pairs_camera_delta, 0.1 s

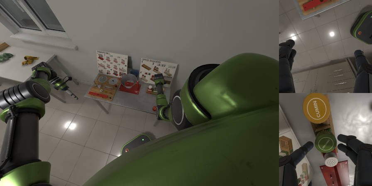R 196 -68 1063, -2 56 83, -38 77 -52, 53, tips 0 -36 145, 12 34 147, -12 35 147. L -563 -1 767, -2 48 88, 77 56 -29, 126, tips 0 75 145, 12 -74 147, -12 -74 147. Base. Camera 1802, 0 -51 -86

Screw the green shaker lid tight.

R: position x=+1 y=+0 z=+2 rotation rx=+0.8 ry=-3.1 rz=-5.2 grip=+1 thumb thumb_x=+0 thumb_y=+0 thumb_z=+0 index index_x=+0 index_y=+0 index_z=+0 middle middle_x=+0 middle_y=-1 middle_z=+0 | L: position x=+0 y=+0 z=+0 | base forward=+0 left=+0 turn_left=+0.0
